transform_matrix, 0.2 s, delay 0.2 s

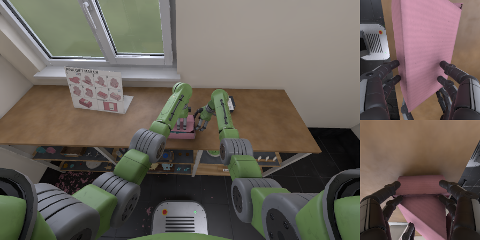R 608 -116 884, 2 36 -93, -100 5 0, 79, tips 18 -48 146, 18 48 146, -18 49 147, -18 -48 147. L 589 -13 928, 2 0 -100, 100 -4 2, 83, tips 19 48 147, 18 -50 146, -18 -50 146, -18 48 146. Base. Head 0 54. Camera 99 -2 1623, 58 0 -81, 0 -100 0
right matrix: -0.044 -0.999 0.015 0.608 -0.932 0.047 0.361 -0.116 -0.361 0.002 -0.933 0.884; gripper: 0.079; thumb: 0.018 -0.048 0.146; index: 0.018 0.048 0.146; middle: -0.018 0.049 0.147; ring: -0.018 -0.048 0.147
left matrix: 0.039 0.999 0.022 0.589 0.999 -0.039 -0.004 -0.013 -0.003 0.022 -1.000 0.928; gripper: 0.083; thumb: 0.019 0.048 0.147; index: 0.018 -0.050 0.146; middle: -0.018 -0.050 0.146; ring: -0.018 0.048 0.146
base: 0.000 0.000 0.000
head: 0.001 0.949

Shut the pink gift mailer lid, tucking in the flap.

right matrix: -0.043 -0.999 0.012 0.605 -0.938 0.045 0.343 -0.113 -0.343 0.003 -0.939 0.867; gripper: 0.080; middle: -0.018 0.040 0.149; ring: -0.018 -0.054 0.148
left matrix: 0.032 0.999 0.042 0.594 0.999 -0.032 0.000 -0.012 0.002 0.042 -0.999 0.922; gripper: 0.067; index: 0.018 -0.045 0.147; middle: -0.018 -0.046 0.146; ring: -0.018 0.049 0.146
